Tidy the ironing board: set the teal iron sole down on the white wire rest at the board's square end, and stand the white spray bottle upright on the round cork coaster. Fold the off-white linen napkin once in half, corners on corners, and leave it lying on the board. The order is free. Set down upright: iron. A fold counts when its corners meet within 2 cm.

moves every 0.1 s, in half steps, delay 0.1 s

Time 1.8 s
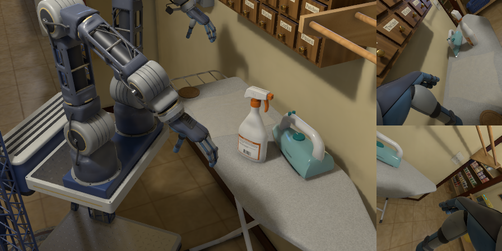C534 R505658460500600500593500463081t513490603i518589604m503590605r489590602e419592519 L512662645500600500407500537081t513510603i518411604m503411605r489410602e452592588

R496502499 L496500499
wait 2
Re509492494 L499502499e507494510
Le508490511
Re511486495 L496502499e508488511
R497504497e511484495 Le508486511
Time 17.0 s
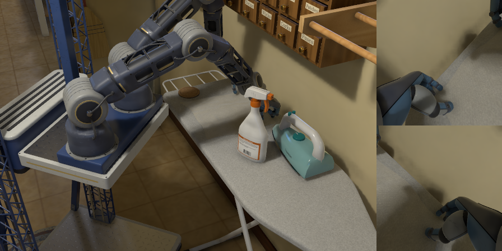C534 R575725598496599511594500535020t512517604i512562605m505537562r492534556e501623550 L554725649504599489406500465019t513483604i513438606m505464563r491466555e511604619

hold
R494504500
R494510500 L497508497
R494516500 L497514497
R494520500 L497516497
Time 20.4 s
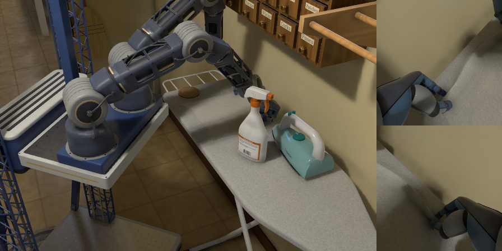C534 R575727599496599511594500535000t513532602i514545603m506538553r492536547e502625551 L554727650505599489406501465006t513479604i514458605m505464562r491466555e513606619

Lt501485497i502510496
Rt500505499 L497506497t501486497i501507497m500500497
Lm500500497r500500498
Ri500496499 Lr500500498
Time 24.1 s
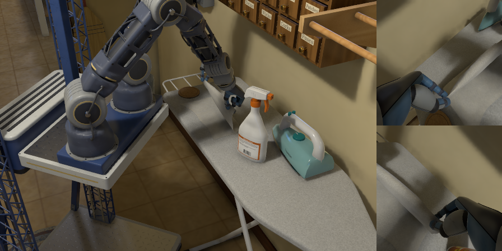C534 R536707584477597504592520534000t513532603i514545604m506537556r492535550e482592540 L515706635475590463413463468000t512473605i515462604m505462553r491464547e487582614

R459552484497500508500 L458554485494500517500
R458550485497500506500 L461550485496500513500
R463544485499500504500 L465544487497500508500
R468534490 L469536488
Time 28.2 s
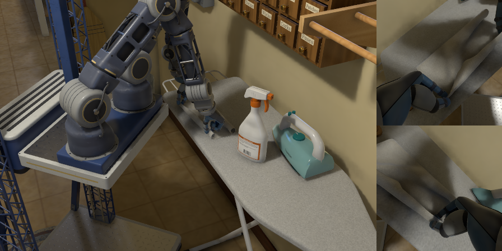C534 R518724575472596502590526535000t513531604i514546604m506537557r492535550e478598559 L492724625467585459418452468000t512473604i515461604m505463554r491464548e490593628

R494494500t500487500i499514501r500499505 L497494497t500509500i497478501m500500505r500501505
R496492499t500490500 L497494497t500510501i498481501m500500505r500501505
R497490497m499500502 L497492497i499491500m500500504
R497484500m499500503 L497484497
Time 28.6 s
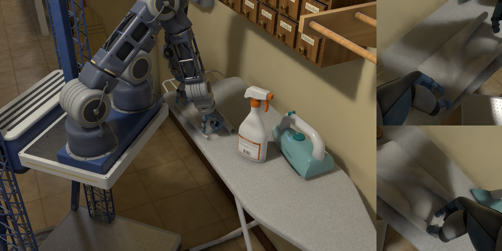C534 R518723575472596502590526535016t513519604i513559605m506537560r492534555e477596558 L492722625467585459418452468016t512480605i513441605m505464560r492466554e489591627

R499476501499500501500 L499476499
R503474503497498506500 L504474501
R510476504497500508500 L511474503500500503500
R515474505497500508500 L514474503499500504500
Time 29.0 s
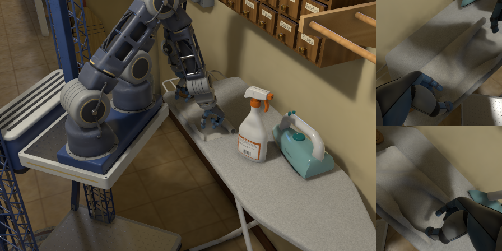C534 R519717576469595500589529535018t513518604i513561605m505536562r492534555e480592546 L494717625467585459418452468018t512482605i513439605m505464562r492466555e486586622

R517476506497500508500 L514474506
R513478504497500508500 L511480506500500503500
R503488503 L504490501
hold
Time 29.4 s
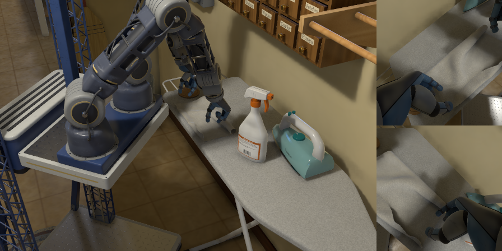C534 R523712577463593498587535534018t513518604i513561605m505536562r492534555e487593529 L497712627464584458420450468018t512482605i513439605m505464562r492466555e486583616

hold
hold
R483504494500500503500t500505500i500496500
R468506487499500504500
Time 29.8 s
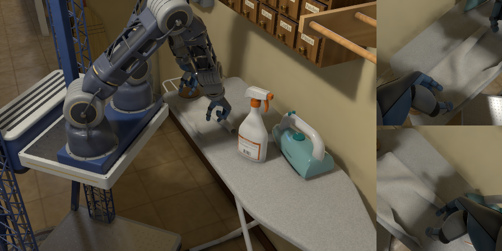C534 R522712577462593498587536534017t513518604i513560605m505536562r492534555e487593529 L497712627464584458420450468018t512482605i513439605m505464562r492466555e486583616

R451508475496500507500
R435512468496502510500t500503500i500496500
R434520466497502511500t500503500i500496500
R438528471497500508500i500496500 L499502499
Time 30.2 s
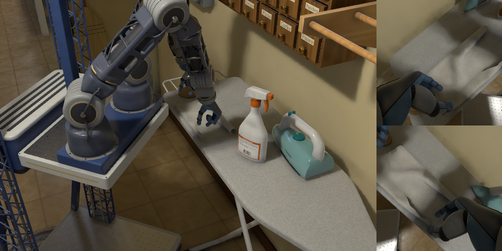C534 R509715570455589496584544532009t513524604i513555605m505536562r492534555e484591529 L497712627464584458420450468018t512482605i513439605m505464562r492466555e486583616

R452540477497500506500t500503500i500496500
R466548485t500503500i500496500
R486540494t499503500i500496500
R503526503t499498500i500495500
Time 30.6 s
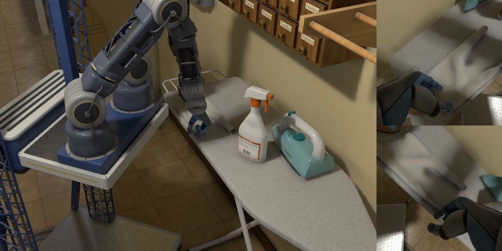C534 R504722568454588495583545532004t513527604i513551605m505537562r492534555e483593540 L497712627464584458420450468018t512482605i513439605m505464562r492466555e486583616

R518516507i500495500
R525508509i500495500
R527504510i500495500
R525502512t500502500i500497499
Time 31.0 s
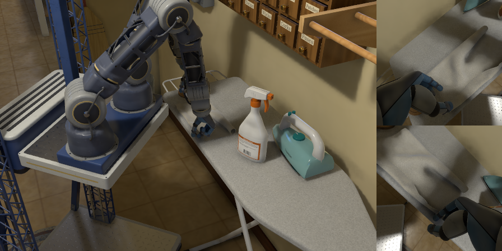C534 R510724570454588495583545532004t512524604i514545606m505537563r492534555e489597535 L497712627464584458420450468018t512482605i513439605m505464562r492466555e486583616

R524504510t501507499i501494498m500500499r500500499
R518508507t500505500i500497499m501500500r500499500e521522485
R513510504t500504500i500497499
R508510503t500503501r500500501
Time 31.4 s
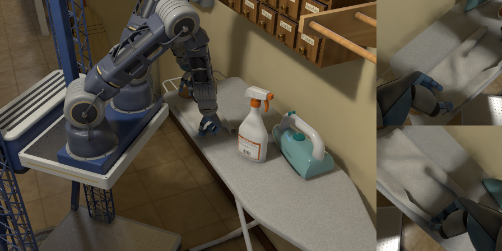C534 R514725572454588495583546532000t512528604i515539604m506537562r492533555e492600532 L497712627464584458420450468018t512482605i513439605m505464562r492466555e486583616

R504508501t500504500
Rt500505500
Rt500507500
hold
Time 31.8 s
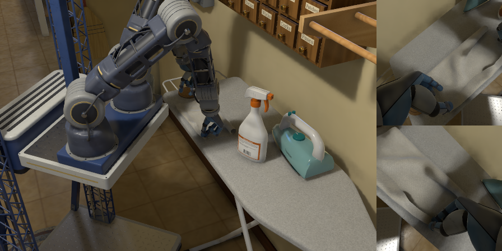C534 R515726572454588495583545532000t512530605i515540604m506537562r492534556e493601532 L497712627464584458420450468018t512482605i513439605m505464562r492466555e486583616

Rt500508499
R496504499t501510499
R496508499t501509497i501494498r500500499
R496508499t502512496i502490496m500500498r500500498
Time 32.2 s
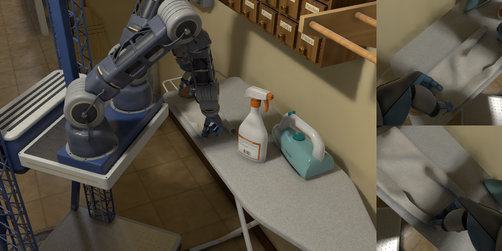C534 R515726572454588495583545532000t512533606i514541605m506537562r492534556e493601533 L497712627464584458420450468018t512482605i513439605m505464562r492466555e486583616

R497506500t502516494i503485494m500500497r500500497
R500506500
R503504503m500500497r500500498
R506502503r500500498
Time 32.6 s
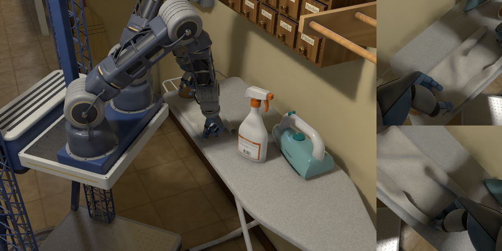C534 R516727573454588495583545532000t509534605i515538604m506537559r492534553e494602532 L497712627464584458420450468018t512482605i513439605m505464562r492466555e486583616

R507502502m500500497r500500498
R507504502r500500498
R507504502m500500497r500500498
R507504502r500500498
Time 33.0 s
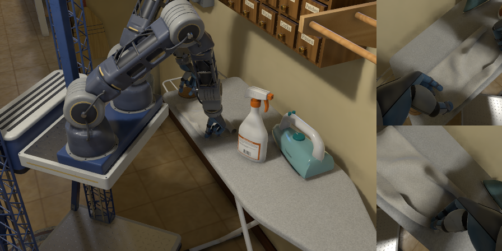C534 R518727573454588495583545532000t509534605i515538604m506537556r492534550e495604531 L497712627464584458420450468018t512482605i513439605m505464562r492466555e486583616

R507504502i502489495m500500498r500501498
R507504504m500500498r500501498
R506504503m500501498
R503504500r500501499
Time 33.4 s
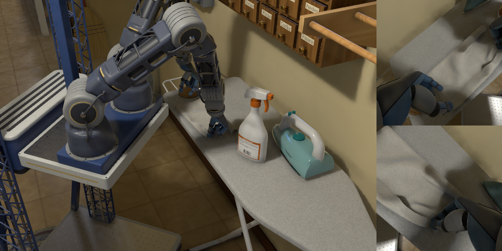C534 R520727574454588495583546532000t509533605i515537604m506537553r492535548e497605529 L497712627464584458420450468018t512482605i513439605m505464562r492466555e486583616

Rr500501499
hold
hold
R496492499
R497480497
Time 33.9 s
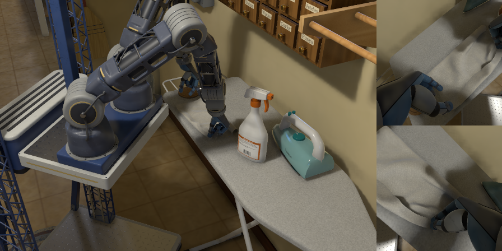C534 R521727574454588495583546532000t509533605i515538604m506538553r492536547e496605529 L497712627464584458420450468018t512482605i513439605m505464562r492466555e486583616

R497472497
R497468491499500499500
R498464480496500499500
R498462469494498497500
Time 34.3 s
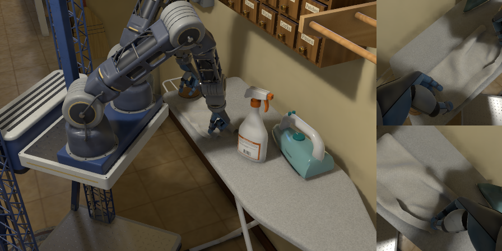C534 R521719572454589494583545531000t509534605i515538604m506538553r492536547e494600524 L497712627464584458420450468018t512482605i513439605m505464562r492466555e486583616

R499460459494498497500t504503499i499504501m500499503r500499503
R499460456494500497500m500499506r500498505
R501468463494500497500t503503499m499499507r500498506
R500478475496500499500t502508498i500495499
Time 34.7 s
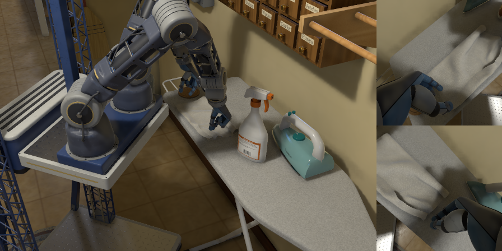C534 R522711564456589490584545530000t511534605i514543605m506536558r492534551e489594517 L497712627464584458420450468018t512482605i513439605m505464562r492466555e486583616

R497490486497500500500i501494498m500500501r500500501
Rm500500498r500501499
Rt502506498i501496499
hold
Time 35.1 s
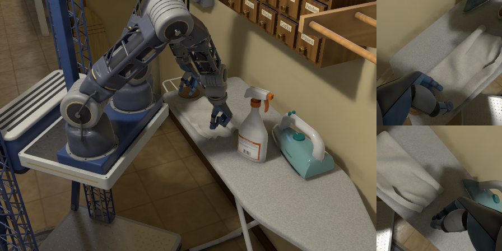C534 R522710562456589488584545529000t510535605i514543605m505536559r492534552e488593516 L497712627464584458420450468018t512482605i513439605m505464562r492466555e486583616

R497500500t502505498
Rt502503499i501497499m500500501
Rr500500501
Rt502504498
Rt502503499i500500499m500500501
Rt501503499i499501500m500500502r500499501
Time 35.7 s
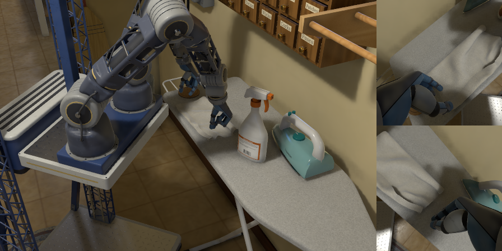C534 R522709562456589488584545529000t511533605i515541605m505536559r492534553e488593516 L497712627464584458420450468018t512482605i513439605m505464562r492466555e486583616

Ri500501500r500499501
Rm500500502r500500502
Rr500500501
Rt502503499i500502500r500500501
hold
Rt501503499
Rt501504499i500501500
hold
hold
Rt501503499
Ri499502500
hold
Rt501504499i500502500
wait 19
Ri500501500 L496500499
Re500510500 Le504506490
Re496514496 Le500510480
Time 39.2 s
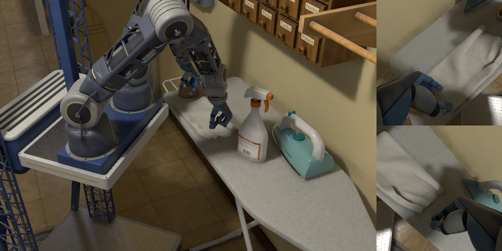C534 R522710562456589488584545529000t511533605i515541605m505536561r492534555e487594516 L497711627464584458420450468018t512482605i513439605m505464562r492466555e485583615

Rt501503499i500502500e492520489 Le496514473
R497498497e490524484 Le493516470
Re490526484 Le491518467
Re489528486 Le486520466
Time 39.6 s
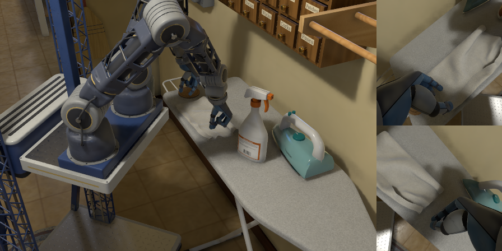C534 R522709562456589488584545529000t511533605i516541605m505536561r492534555e484597514 L497712627464584458420450468018t512482605i513439605m505464562r492466555e482585609

R497500500e487530487 Le484522466
Re487532487 Le482524467
Re489532488 Le481524471
Re490530490 Le482524476
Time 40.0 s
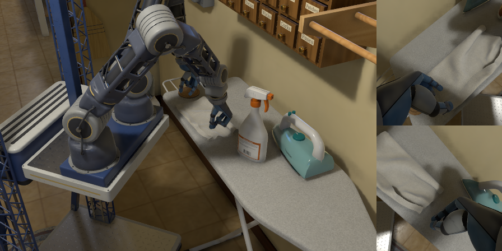C534 R522709562456589488584545529000t511533605i516541605m505536561r492534555e479602511 L497712627464584458420450468018t512482605i513439605m505464562r492466555e476590602

Re493528493 Le486524480
R497502500r500500499e497526494 Le489520486
Re500522497 L497502500e494518491
R496502499t501504499 Le501514496
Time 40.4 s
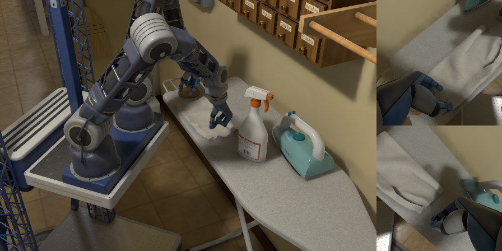C534 R522709562456589488584545529000t511533605i516541605m505536561r492534554e476606510 L497712627464584458420450468018t512482605i513439605m505464562r492466555e472593598

hold
hold
hold
hold
hold
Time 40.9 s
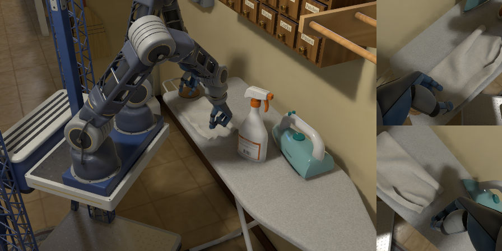C534 R521710562456589488584545529000t511533605i515541605m505536561r492534554e476606510 L497712627464584458420450468018t512482605i513439605m505464562r492466555e471594597

Li500499500
Lt500505500i500493501m500499504r500501503
Lt500514501i501485501m499495522r500501517
Lt500523500i503477500m497473539r498483540
Ri500501500 Lt500523498i503479498m498455536r498454543
Lm499457521r498448530
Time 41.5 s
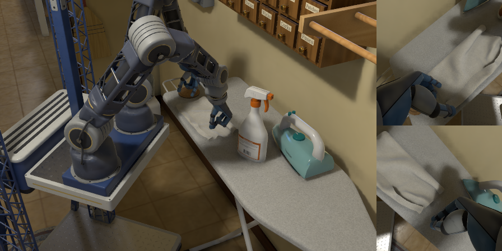C534 R521710562456589488584545529000t511533605i515541605m505536561r492534554e476606510 L497712627464584458420450468051t512499606i515419606m504452594r491462585e471594597

Rt501503499 Lt500508498i503495499m500473505r500459508
Ri500502500 Lm500485500r500483499
Lr500492498
Li500499500
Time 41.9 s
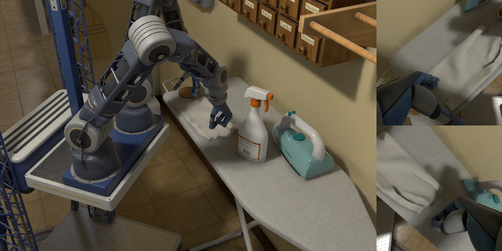C534 R521710562456589488584545529000t511533604i516541605m505536561r492534554e476606510 L497712627464584458420450468081t512511603i518412604m503412605r489413603e471594597

hold
hold
hold
hold
Rm500500499
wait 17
R487494487 L504492487t500492501i500508501m500508500r500508500
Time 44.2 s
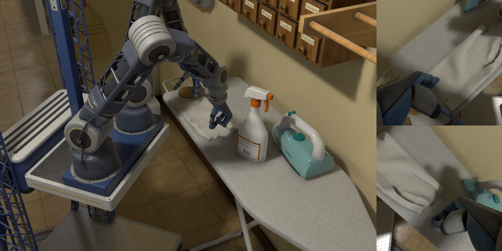C534 R521710562456589488584545529000t511533604i516541605m505536560r492534554e476606510 L497712627464584458420450468081t512511603i517412605m503411605r489410602e471594597

R475484474 L515482475501498499500t500488501i500512501m500512500r500512500
R461472454500502497500e461482463 L526468458506494497500t500486501i500511500m500512500r500511500
R454464436500504497500e447480440 L538456444507492496500t500494500m500505500r500504500
R460460416499508496500e438482430 L545446431509494494500t500495500i500500499m500505500r500505500
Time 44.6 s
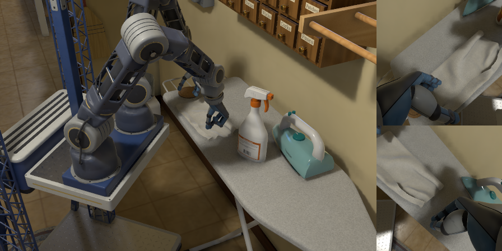C534 R516705555457590489585544529000t511533604i516541605m505536560r492534554e466601502 L502707620466585460420452464062t512498604i517425606m503422605r489422602e462591590

R473460403500510494500e432482438 L548444429509492494500t500496500i501500500m500502500
R490464398500512492500e439492437 L549442427510490493500t501487500i500505500m500504500
R505468395499514490500e453506426 L549440427510490493500t500496500i500502500m500501500
R512470391499516490500e460518416 L546438427509490494500t500502500m500501500
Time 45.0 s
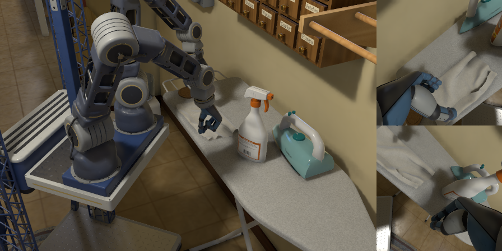C534 R513696532462592492590539520000t511533604i516541605m505536560r492534554e450599488 L514693603473590465420459456049t513489605i518428605m503426605r489426602e446589584

R515470391499518490500e459516431 L544438427509490494500
R515470394499518490500e457510455 L544436427510490493500
R513470396499516490500e457506470 L542434429511490495500
R512472394499518487500 L542434429510490496500
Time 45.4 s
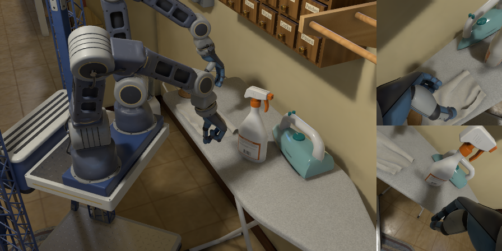C534 R516690512468595495594533510000t511533604i516541605m505536560r492534554e439601477 L524680590478593470422465449055t512494605i517427605m503426605r489426602e439590581

R512474394497520486500 L541434430509490494500
R510474396497520486500 L539434429510490493500
R509472394499520487500 L541436427513488493500
R509474394499522484500e476506487 L547442424514488492500
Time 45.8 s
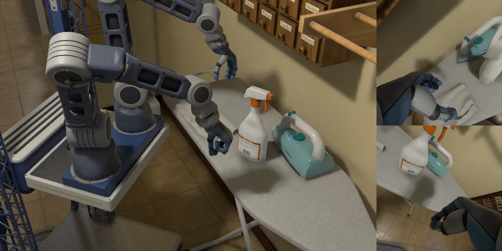C534 R520684487478598499597522494000t511533604i516541605m505536560r492534554e429603471 L534664573485596478425474439055t512494605i517427605m503426605r489426602e441590579

R509474394497524483500e480500497 L549450422516488490500
R507474395497526483500e484500498 L554460420516486490500
R506476397497528483500 L557470420517484489500
R504478404497526483500 L556482426519482490500
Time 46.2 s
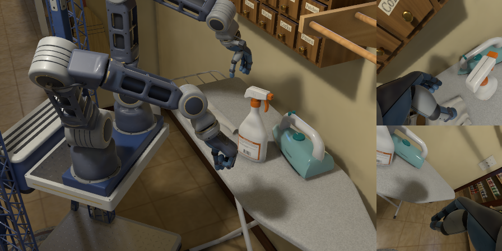C534 R523678464490600500596510474000t511533604i516541605m505536560r492534554e423603470 L547655557493599489431487429055t512494605i517427605m503426605r489426602e455590577

R504480415499522484500 L551492434519484490500
R500488436499518487500 L536498451514488492500
R499492459497512491500 L522502468509494494500
R498496480499506496500 L510502485
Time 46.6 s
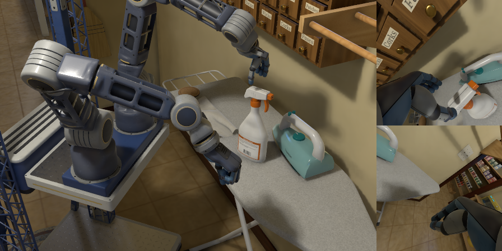C534 R524675450499600500592500462000t511533604i516541605m505536560r492534554e421604469 L556654546499600499437499422055t512494605i517427605m503426605r489426602e470592573

L501502496501498499500
R496502499
hold
L496500499
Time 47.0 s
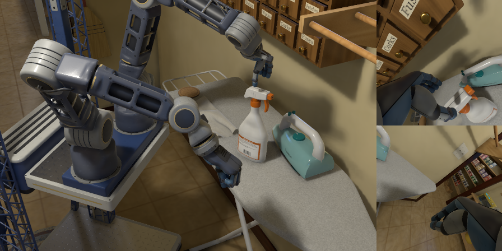C534 R524675450500600500592500461000t511533604i516541605m505536560r492534554e421604469 L557654546500600500438500422055t512494605i517427605m503426605r489426602e471593573

R496500499
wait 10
L494506497500506500500t500497500i500503500m500504500r500503500
L492510497500514500500t500495500i500505500m500505500r500505500
L489520497499518499500m500505500r500505500
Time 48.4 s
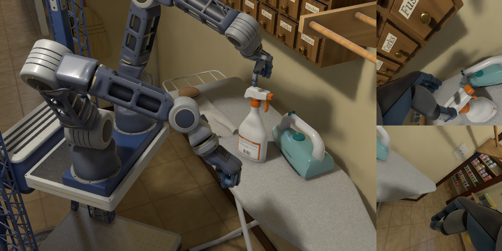C534 R524675450500600500592500461000t511533604i516541605m505536560r492534554e421604469 L556655545499600500435499424053t512493605i517428605m503428605r489427602e470592573

L487530498499516499500i500501500m500501500r500504500
L490536498500510500500t501487499i500507500m500504500
L494540497t500495500i500503500m500502500
L497538497t501487498i500509499m500505499
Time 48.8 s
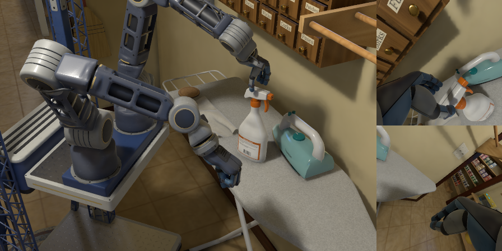C534 R524674450500600500592500461000t511533604i516541605m505536560r492534554e421604469 L555662545500600499428499430037t513483604i517435605m503433605r489432602e469592573

L497530500t500506500i500498500m500499500
L496518499
hold
hold
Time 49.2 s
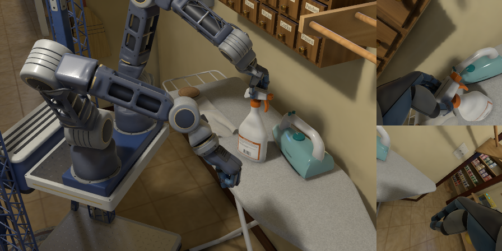C534 R524674450500600500592500461000t511533604i516541605m505536560r492534554e421604469 L555667545500600499428499430041t513487604i517434605m503433605r489432602e470592573

hold
L497500500
hold
L497500500
L497498500
hold
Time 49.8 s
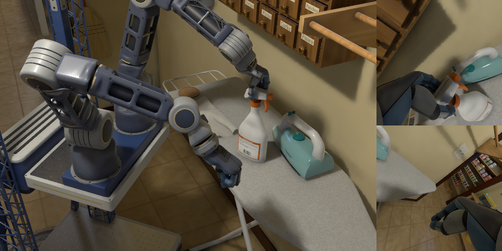C534 R524674450500600500592500461000t511533604i516541605m505536560r492534554e421604469 L555667545500600499428499430044t513489604i517433605m503432605r489432602e470592573

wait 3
Lt500495500i500505500m500505500r500505500
hold
Lt500495500i500505500m500505500r500505500
Lt500496500i500506500m500505500r500505500
